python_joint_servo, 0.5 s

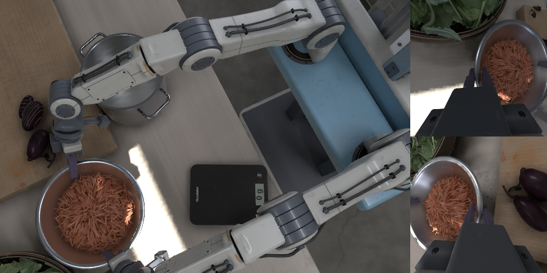R joints 4 67 38 28 56 -13, 977 -143 109, 38 36 -86, 2 -93 -38, 16. L joints 0 67 39 26 54 -9, 977 98 109, 37 -36 -86, -2 -93 38, 16. Torso joints 723. Camera 749 120 1044, -12 -20 -97, -90 44 2
right.servo_j([0.074, 1.169, 0.664, 0.480, 0.977, -0.219])
right.gripper.move(0.016)
left.servo_j([0.001, 1.162, 0.679, 0.459, 0.940, -0.152])
left.gripper.move(0.016)
torso.move(0.723)

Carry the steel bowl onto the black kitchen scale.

right.servo_j([0.052, 1.037, 0.818, 0.426, 0.927, -0.159])
right.gripper.move(0.000)
left.servo_j([-0.012, 1.034, 0.820, 0.398, 0.902, -0.090])
left.gripper.move(0.000)
